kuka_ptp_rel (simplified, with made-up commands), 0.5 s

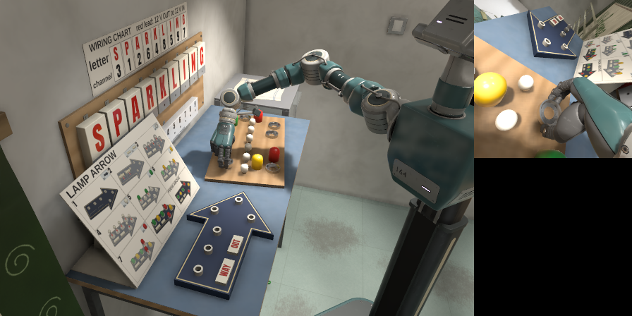R joints 59 98 -83 81 139 -59 -88, 371 -532 37, 1 0 -100, 62 78 1, 47, tips 15 16 124, 24 77 125, 6 78 125, -10 40 58, -21 41 53. Torso joints 702. Base. Camera 809 443 758, -37 -75 -55, -90 43 3

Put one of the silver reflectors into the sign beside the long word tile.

PTP_REL {A1 0.89, A2 -3.71, A3 6.64, A4 10.40, A5 -10.83, A6 3.81, A7 17.64}
GRIP(31.9)
SET_ring({ring_x -0.9, ring_y 0.8, ring_z -0.7})
SET_little({little_x -0.4, little_y 1.2, little_z -1.0})
